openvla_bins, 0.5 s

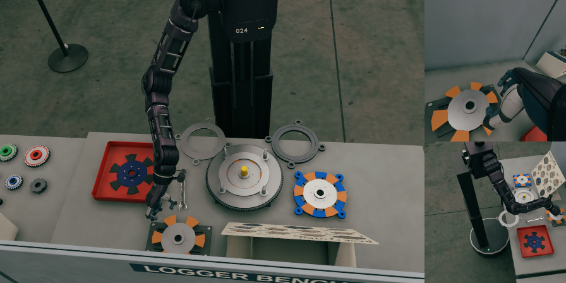R -156 240 1319, 33 79 51, -80 52 -29, 31, tips 13 9 91, 13 70 91, 5 36 62, -8 34 55, -18 33 50. Base. Camera 2170, -7 -58 -81

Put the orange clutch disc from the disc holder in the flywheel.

145 147 112 128 126 124 101 128 128 128 128 128 128 128 128 128 128 128 128 128 128 128 128 128 128
